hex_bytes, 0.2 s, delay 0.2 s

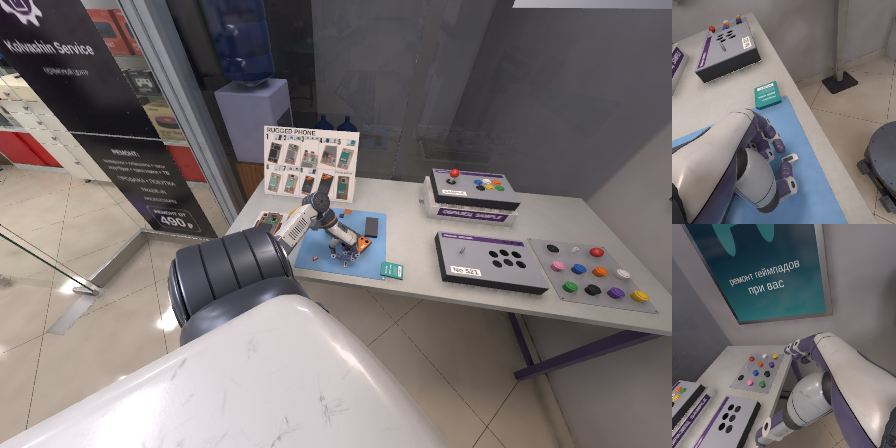R 475 254 65, 18 57 80, 98 -7 -18, 96, tips 15 -12 123, 21 106 124, 4 106 125, -13 107 122, -28 104 102. L 27 648 449, -5 94 -34, -99 0 14, 4, tips 17 -33 107, 18 -61 108, 7 -44 74, -10 -40 66, -22 -39 59. Base. Head 57 46. Camera 671, 0 72 69, 100 0 0

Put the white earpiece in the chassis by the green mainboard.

8008008008008008000008008008008008008008008008008008008008008008008027E482A800800800F53800800800800800800800800800800800800800800800800800800800800
